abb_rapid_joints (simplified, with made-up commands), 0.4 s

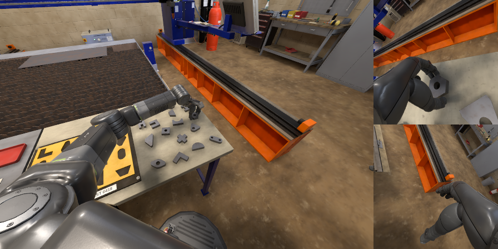R joints 45 114 -37 132 90 -52 33, 332 -401 1061, 0 0 -100, 100 0 0, 96, tips 15 -12 123, 21 106 124, 4 106 125, -13 107 122, -28 104 102. L joints 66 34 -66 77 52 -59 25, 625 181 875, 0 1 -100, -96 28 0, 52, tips 15 -13 124, 24 -80 126, 6 -80 125, -10 -41 66, -22 -40 59. Torso joints 299. Base. Head 20 45. Camera 85 27 1390, 64 24 -73, 34 -94 -1
T_ROB_R: MoveAbsJ [45.1,114.3,-37.2,132.0,89.8,-52.0,32.7], v10, fine, tool0;
T_ROB_R: g_MoveTo 96.0;
T_ROB_R: Set_thumb [15.0,-12.1,123.1];
T_ROB_R: Set_index [21.1,105.7,124.2];
T_ROB_R: Set_middle [4.0,106.3,125.3];
T_ROB_R: Set_ring [-12.5,106.7,121.6];
T_ROB_R: Set_little [-28.1,104.4,102.2];
T_ROB_L: MoveAbsJ [66.0,34.3,-66.0,76.7,52.4,-58.8,24.8], v10, fine, tool0;
T_ROB_L: g_MoveTo 52.2;
T_ROB_L: Set_thumb [14.9,-13.1,124.2];
T_ROB_L: Set_index [23.7,-80.2,125.5];
T_ROB_L: Set_middle [6.5,-80.3,125.2];
T_ROB_L: Set_ring [-10.1,-40.7,66.2];
T_ROB_L: Set_little [-21.6,-39.5,59.1];
Set_torso [299.1];
Set_base [0.0,0.0,0.0];
Set_head [20.1,44.9];

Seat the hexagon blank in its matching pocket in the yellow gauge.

T_ROB_R: Set_thumb [14.9,-12.0,123.1];
T_ROB_L: MoveAbsJ [66.2,34.3,-65.8,76.8,52.5,-59.1,24.8], v10, fine, tool0;
T_ROB_L: g_MoveTo 31.1;
T_ROB_L: Set_thumb [15.8,-24.4,123.4];
T_ROB_L: Set_index [23.7,-73.6,125.5];
T_ROB_L: Set_middle [6.4,-73.8,125.1];
T_ROB_L: Set_ring [-10.1,-40.7,64.2];
T_ROB_L: Set_little [-20.6,-39.5,58.1];
Set_base [-0.1,0.1,0.0];
